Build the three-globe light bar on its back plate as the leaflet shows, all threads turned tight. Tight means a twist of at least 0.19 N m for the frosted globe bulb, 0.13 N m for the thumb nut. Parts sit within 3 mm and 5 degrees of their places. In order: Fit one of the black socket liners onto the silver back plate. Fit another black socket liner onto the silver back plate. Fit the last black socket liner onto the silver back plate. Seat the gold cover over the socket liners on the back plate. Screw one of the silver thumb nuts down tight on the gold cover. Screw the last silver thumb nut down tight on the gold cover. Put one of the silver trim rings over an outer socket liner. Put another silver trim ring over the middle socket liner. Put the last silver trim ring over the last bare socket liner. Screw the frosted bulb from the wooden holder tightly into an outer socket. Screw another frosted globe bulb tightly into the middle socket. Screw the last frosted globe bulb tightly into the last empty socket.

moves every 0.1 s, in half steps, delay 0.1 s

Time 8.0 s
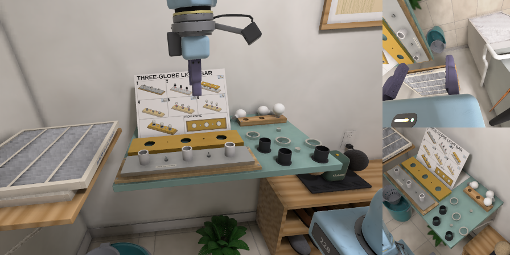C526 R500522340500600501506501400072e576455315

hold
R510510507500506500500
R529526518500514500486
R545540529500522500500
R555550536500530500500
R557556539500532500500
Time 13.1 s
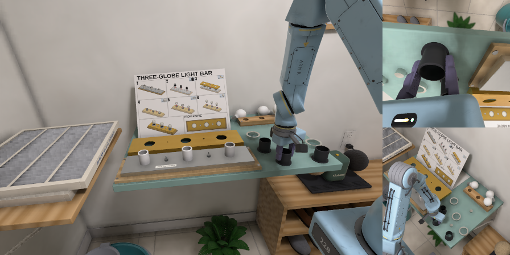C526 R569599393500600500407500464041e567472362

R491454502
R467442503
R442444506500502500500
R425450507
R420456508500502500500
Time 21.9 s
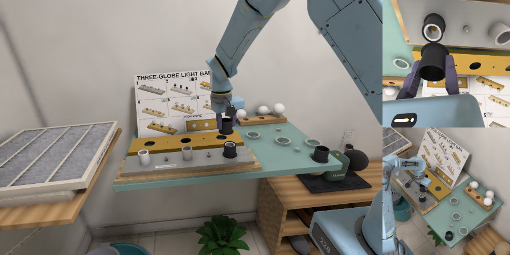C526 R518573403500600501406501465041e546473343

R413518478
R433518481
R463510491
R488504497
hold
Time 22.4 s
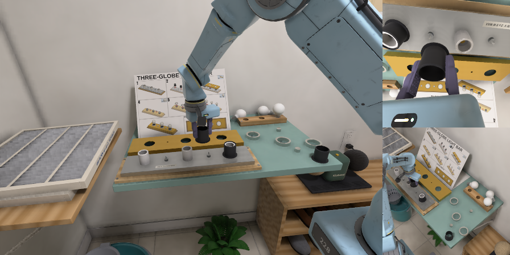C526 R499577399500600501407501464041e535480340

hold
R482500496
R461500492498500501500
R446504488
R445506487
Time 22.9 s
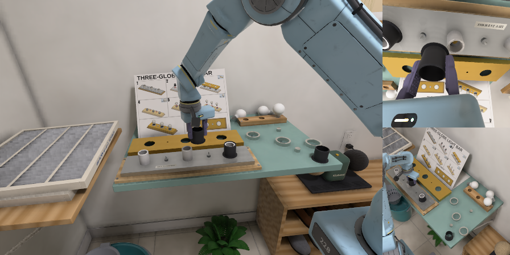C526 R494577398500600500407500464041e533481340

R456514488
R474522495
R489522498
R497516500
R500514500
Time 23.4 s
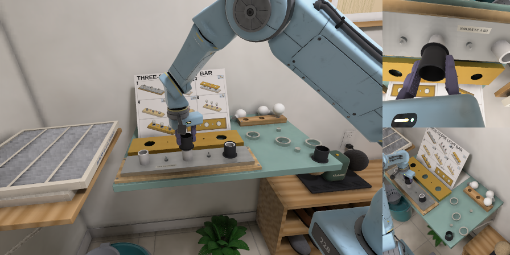C526 R486581396500600500407500463041e528487340

R501518502
R500526500
R502534499
R500536500
R500536500
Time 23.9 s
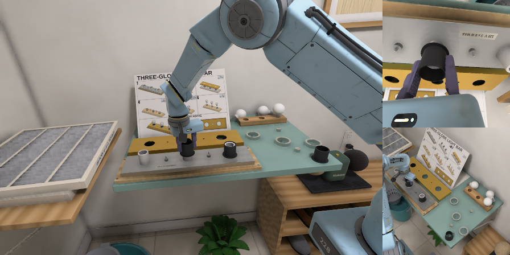C526 R486588396500600500407500464041e526490341

R500526500
R500514500
R500506500
hold
hold
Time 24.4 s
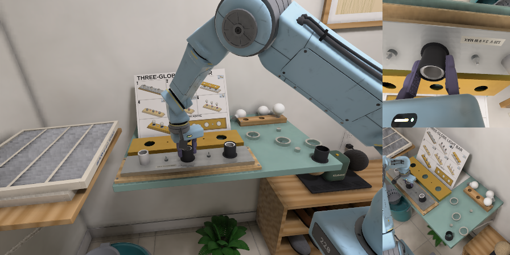C526 R486593396500600500407500464041e524492342

R500500500
hold
hold
hold
R500500500500500500510
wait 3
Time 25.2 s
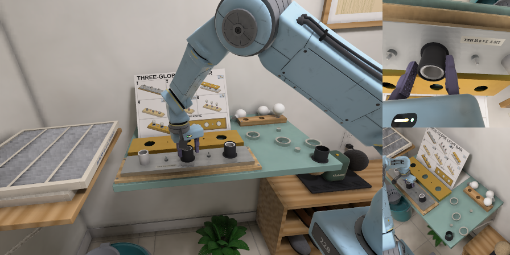C526 R486593396500600500407500464051e524492342

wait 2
R497502500
R496498498
R496472498
R504444499500500500507
R533440497
R566450498
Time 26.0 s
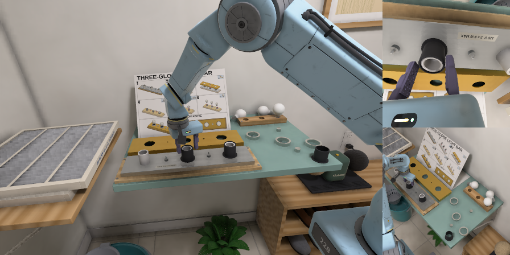C526 R485587395500600500407500464053e526490341

R590470497
R600490497
R602502495
R604506494
R604508494
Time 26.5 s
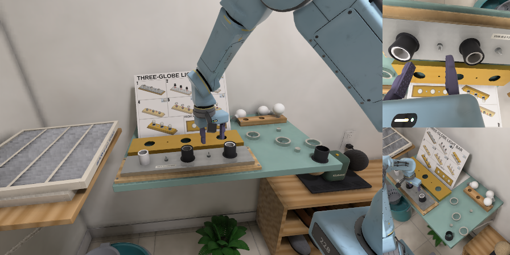C526 R512580394499600500407499464058e542474340

R602508495500500500500
R602506495
R605506496
R605508496
R600508497
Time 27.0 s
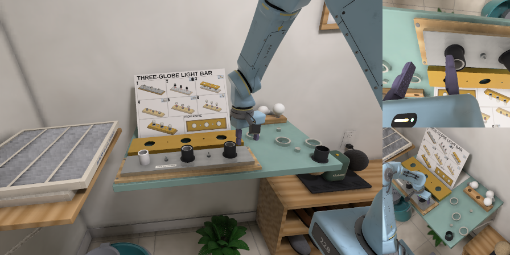C526 R541582392499600500407499464058e557467343

R599506495
R602506495
R605506496
R602508495
R602508495
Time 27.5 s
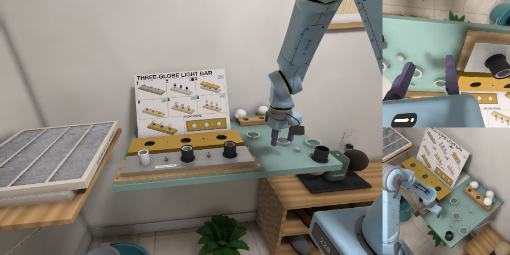C526 R566584391499600500407499463058e568464347

R602508495
R602506495
R598506496
R585506496
R568504496
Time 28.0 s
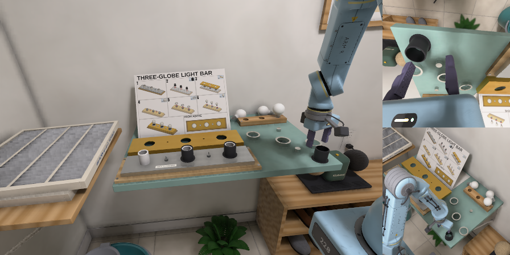C526 R594586389499600500407499463058e584462353

R537502499
R513502500
hold
hold
R489512516
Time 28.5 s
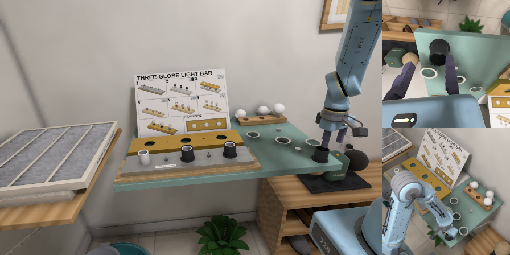C526 R603587389499600500407499463058e589463355

R482526529502500499500
R485544524
R495554506
R500546500
R500530500500500500489
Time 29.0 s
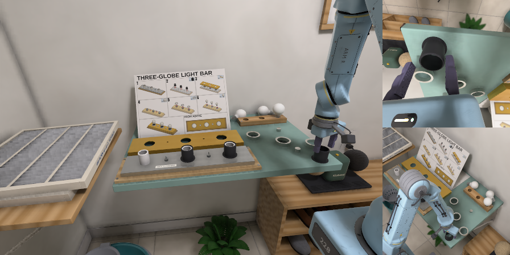C526 R601596393500600500407500463058e589468365

R503514500
R507504502
hold
hold
R500500500500500500460
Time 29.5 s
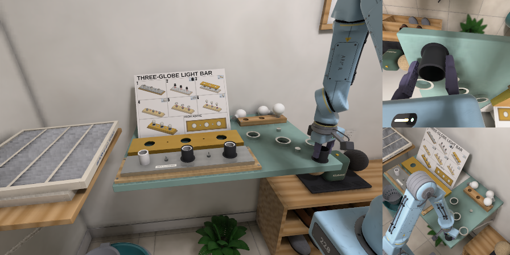C526 R602600393500600500407500463047e591471369

R500500500500500500460
R500500500500500500460
R500500500500500500490
R500500500500500500490
R500500500500500500490
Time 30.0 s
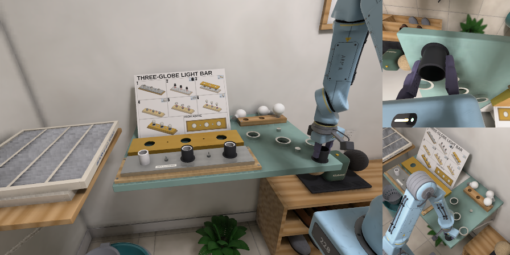C526 R602600393500600500407500463041e591471369

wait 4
R493472500
R480446500
R449442499
R420452500
R402462499500500500500
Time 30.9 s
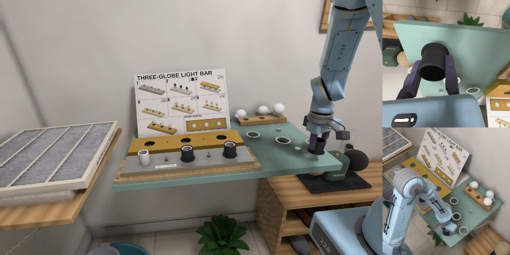C526 R591588393500600500407500463041e580465356

R395472497
R393478498
R393480498
R393482498
R393484498
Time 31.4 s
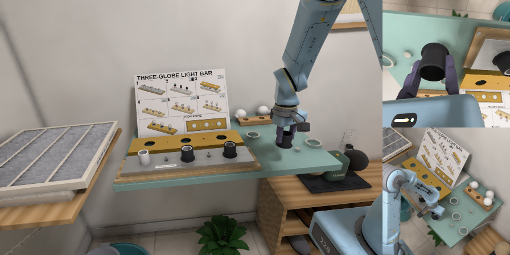C526 R562582393500600501407500464041e566464345

R393486498498502501500
R392486499
R392488499
R392490499
R393490498
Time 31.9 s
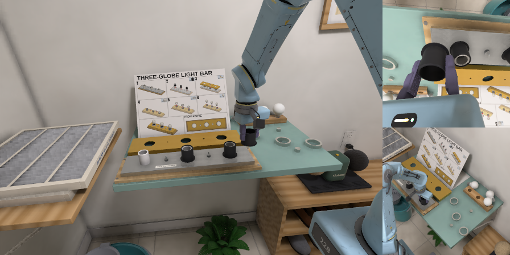C526 R535578393500600500406500465041e555467341

R393490498
R393492498
R393494498
R394496500
R394498500
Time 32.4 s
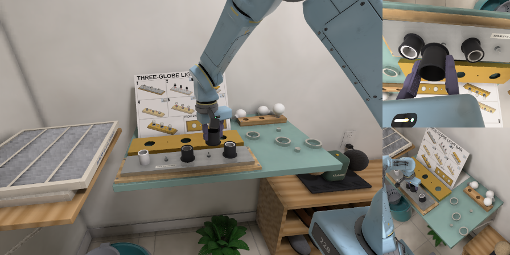C526 R505576393500600500406500465041e541474338

R392500499
R390502498500502500500
R390502498
R393502498
R410502500
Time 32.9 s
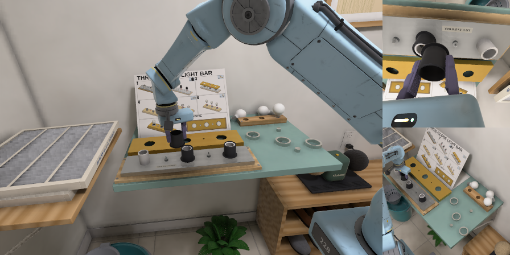C526 R472576393501600500406501466041e523491338

R430502500
R462502499
hold
hold
R501498502
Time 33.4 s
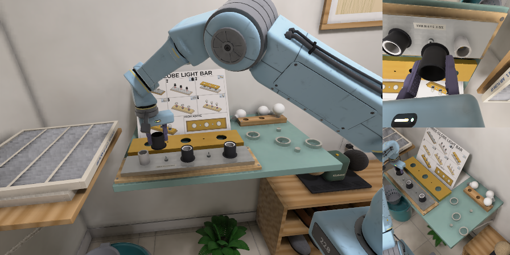C526 R463577393500600500406500466041e519498340

R496500501
R481500502
R461500502
R446502501
R441506502
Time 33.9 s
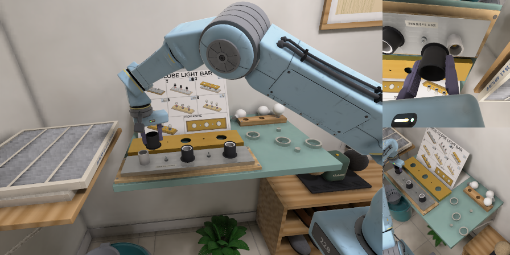C526 R457576393500600500406500466041e517501341

R454516502
R473522501
R489520498
R496516498
R500516500
